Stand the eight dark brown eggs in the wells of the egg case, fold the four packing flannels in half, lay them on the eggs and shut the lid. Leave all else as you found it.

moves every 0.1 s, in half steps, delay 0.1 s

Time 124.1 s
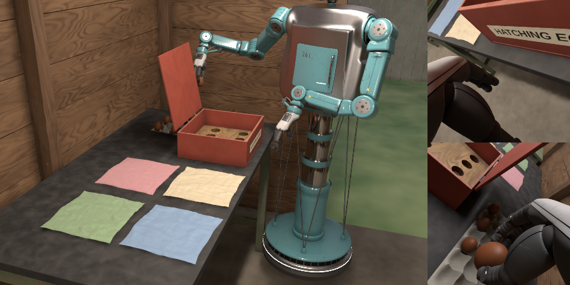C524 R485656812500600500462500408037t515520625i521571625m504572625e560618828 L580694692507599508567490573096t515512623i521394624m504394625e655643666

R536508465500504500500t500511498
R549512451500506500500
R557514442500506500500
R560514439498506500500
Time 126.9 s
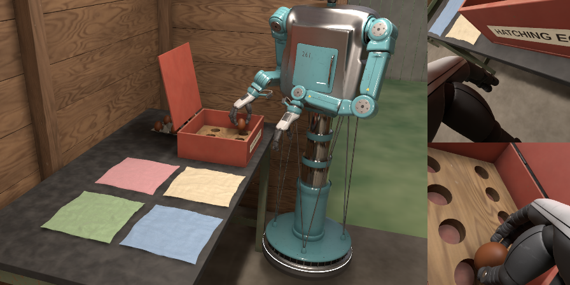C524 R537685730500600500403500475037t515519625i521571625m504572625e596641800 L580693692507599508567490573096t515512623i521394624m504394625e655643666

R507508504e499498506
Rt500509499
hold
R500498500
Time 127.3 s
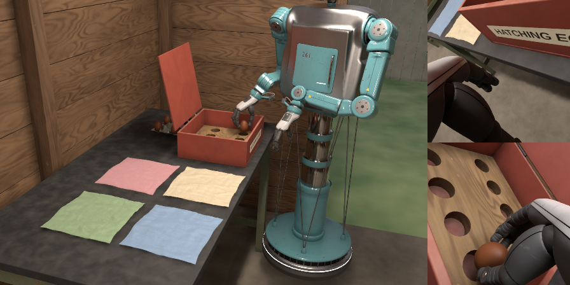C524 R539687731500600500402500479037t515519625i521571625m504572625e596641802 L580694692507599508567490573096t515512623i521394624m504394625e655643666

hold
hold
R500504500e491500504
R500510500e484500509
R500516500e482498508
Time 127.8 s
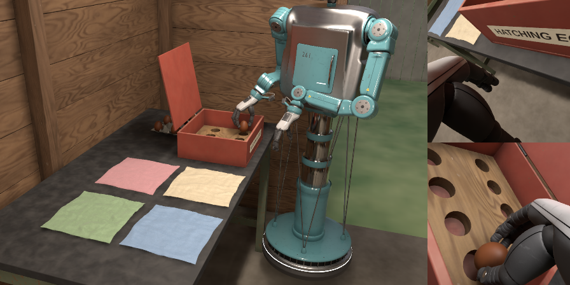C524 R539688731500600500402500479037t515519625i521571625m504572625e595641802 L580694692507599508567490573096t515512623i521394624m504394625e655643666

R500522500e484498507
R500524500e489500504
R498522500
R498518500
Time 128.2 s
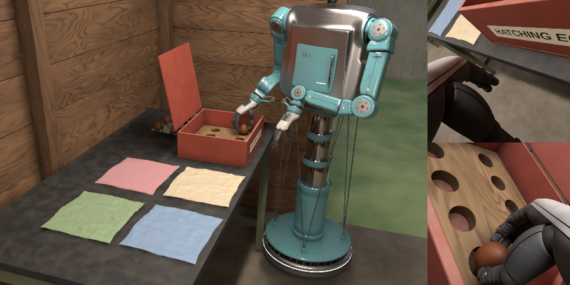C524 R539692731500600500402500479037t515519625i521571625m504572625e592640804 L580694692507599508567490573096t515512623i521394624m504394625e655643666

R500518500
R500514500
R500508500
hold
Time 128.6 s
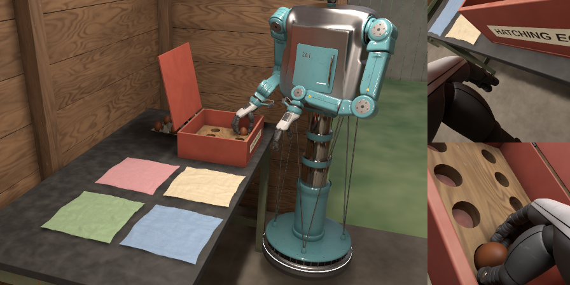C524 R539696731500600500402500479037t515519625i521571625m504572625e592641803 L580694692507599508567490573096t515512623i521394624m504394625e655643666

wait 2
R500500500t501505499i500497499m500498499
Rt500501500i500499500m500499500
Rt500499500i500501500m500501500
Rt500498500i500502500m500502500
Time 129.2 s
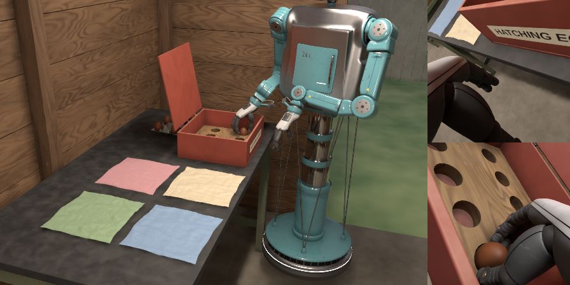C524 R539696731500600500402500479039t515518625i521572625m504572625e592641803 L580694692507599508567490573096t515512623i521394624m504394625e655643666

Rt500498500i500503500m500503500
Rt500497500i500503500m500503500
Rt500493500i500509500m500508500
Rt500493500i500510500m500510500
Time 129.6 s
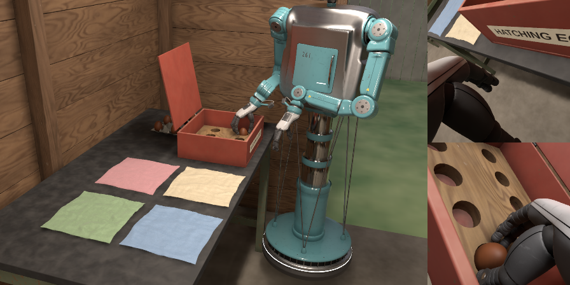C524 R539696731500600500402500479045t515515625i521575625m504576626e592641803 L580694692507599508567490573096t515512623i521394624m504394625e655643666

Rm500508500
hold
hold
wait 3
R502490500t500499500i500502500m500501500
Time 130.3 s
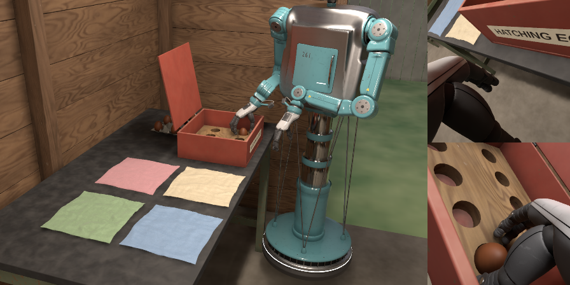C524 R539696731500600500402500479060t515509625i521584625m504585626e592641803 L580694692507599508567490573096t515512623i521394624m504394625e655643666

R502478500
R498462500500498500500
R488450498500494500500
R472444498500486500500
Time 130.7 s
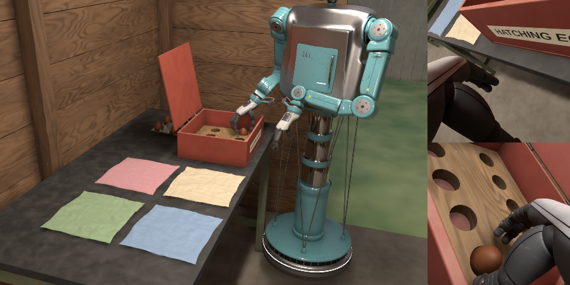C524 R539691731500600500402500478062t515509625i522586625m504585626e592640804 L580694692507599508567490573096t515512623i521394624m504394625e655643666

R458446497500478500500
R448448504500470500500e418488530
R443450511500466500500e410474540
R443452517500466500500e413462545
